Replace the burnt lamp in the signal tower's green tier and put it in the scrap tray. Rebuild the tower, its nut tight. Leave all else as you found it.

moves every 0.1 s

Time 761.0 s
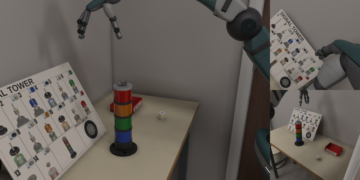C521 R470534457500600499401500511096t515488623i521606624m504606625e577525451

hold
Rm500498500
Ri498500500m500481499
Ri496500500m500456485
Ri495500500m501446462
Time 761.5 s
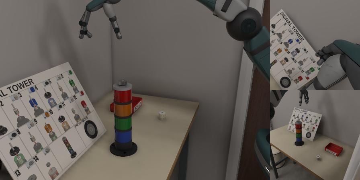C521 R470534457500600499401500511085t515488623i518605624m504571616e577525451

Rm502461457
Ri498500500m502484470
Rm501496488
Rm500499493
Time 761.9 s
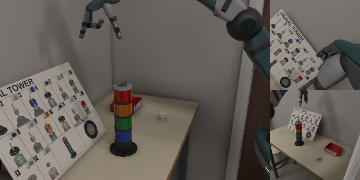C521 R470534457500600499401500511072t515488623i516605624m506544578e577525451

Rt500501500i500499500
R501501500t500512501i500489501m500500497
R503503499t500513501i500487501
R505506498t500514501i500485501
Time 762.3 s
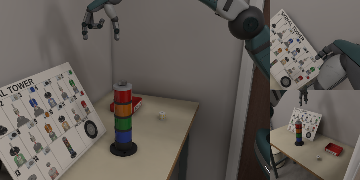C521 R471535457500600499401500511054t515500624i516593625m506544575e578524450

R506509497t500513500i500486500
R508512497500499500500t500513500i500487500
R510515496t500502500i500499500
R512517495500499500500t500514499i500488499m500500498
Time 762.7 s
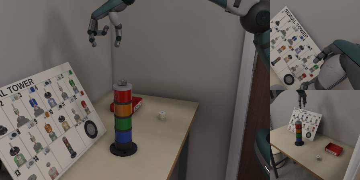C521 R474541456500600499401500510037t515510625i516582625m506544574e585520449

R513520494500499500500t500503500i500496500m500499500
R514521494500499500500t500503500m500500501
R515520494500498500500t500499500m500500501
R514519494
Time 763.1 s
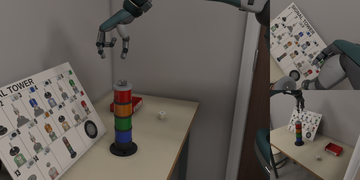C521 R480549453500600500400500508029t515516624i516577625m506544575e595515448

R512519495500499500500
R511517496500499500500
R509513496
R507510497500499499500
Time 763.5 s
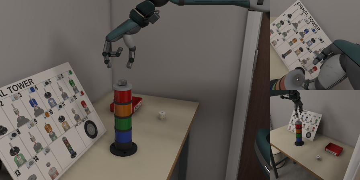C521 R485556451500600500400500507029t515516624i516577625m506544575e602513447

R505507498
R503504499
hold
hold
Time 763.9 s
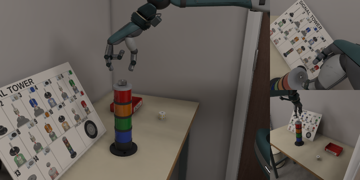C521 R486557451500600500400500507029t515516624i516577625m506544575e603513447

R501502501
R505509504500501500500
R509517508500502500500
R512524512500503500500
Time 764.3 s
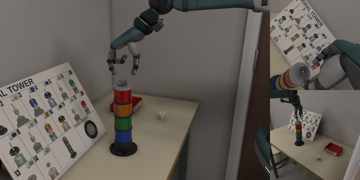C521 R488562453500600500400500509029t515516624i516577625m506544575e605512447

R514526513500503500500
R513517507
R510506499500500500500
R505500489500497500500
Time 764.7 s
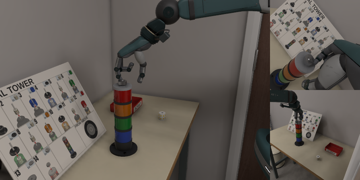C521 R493568455500600500401500510029t515516624i515577625m506544575e610511447

R501500482500496500500
R500500478500495500500i501499500
R504500476500495500500
R512500483i503489500
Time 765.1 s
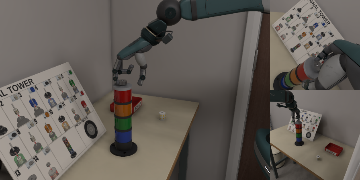C521 R493568447500600500400500504034t515516624i515587625m506544575e611511446

R518500493i502486500
R518500505500501499500i501485499
R514500514500503499500i500488499
R504500520500504500500i499497500
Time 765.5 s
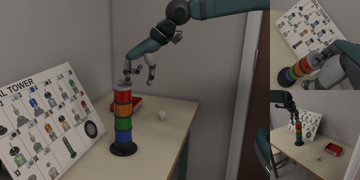C521 R500568450500600500400500506026t515516624i516571625m506544575e617510446

R493499520500505500500i499504500
R484500515i499506500
R481500507
R486501494500498500500i500505501
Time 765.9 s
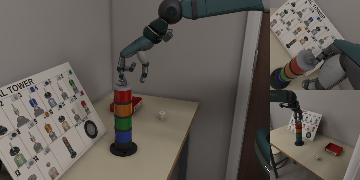C521 R494568455500600500400500510028t515516624i515574625m506544575e612511447

R493501483500496500500
R499500478500495500500i501503501
R504500477500495500500
R512500483i503491500
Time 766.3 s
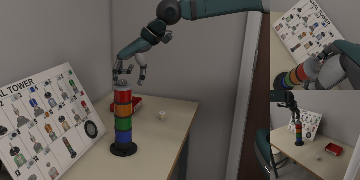C521 R493568447500600500400500504034t515516624i514587626m506544575e610511446

R518500493i502488500
R519500505500501500500i501486499
R515500514500503500500i500487499
R505500520500505499500i499493499
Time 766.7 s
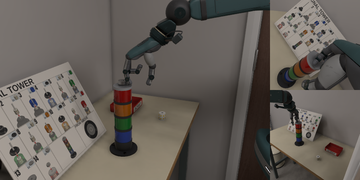C521 R499568449499600500400499505028t515516624i517574625m506544575e617510446

R494500521500505499500i499500500
R485500515i499504500
R481499507i499505501
R485500494500498500500i499507501
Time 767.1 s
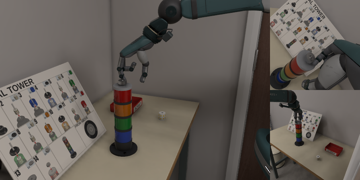C521 R495568455500600500400500510027t515516624i515574625m506544575e611511447

R493501483500496501500i500506501
R500500478500495501500i501504500
R504500477500495500500
R512501483i503491500
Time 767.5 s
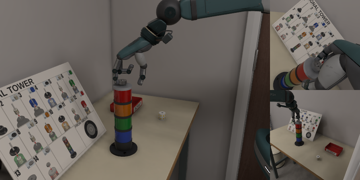C521 R493568447500600500400500504034t515516624i514587625m506544575e611511446

R518500493i502488500
R519499505500501500500i501487500
R515500514500503500500i500487499
R505500521500505499500i499492499
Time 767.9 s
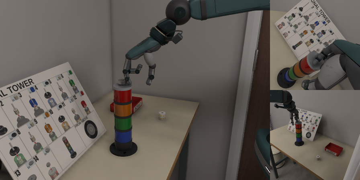C521 R499568449499600500400499505028t515516624i517574625m506544575e617510446

R494500521500505499500i499499500
R485501515500503500500i499504500
R482500507
R485500494500498500500i499508501
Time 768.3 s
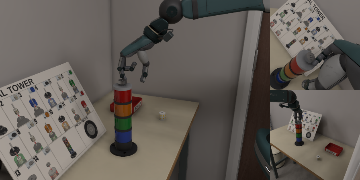C521 R495568455500600500401500510026t515516624i516572624m506544575e612511447

R492501483500496500500i499508501
R500500478500495500500
R505500477500495500500i502499500
R511501482i503492500
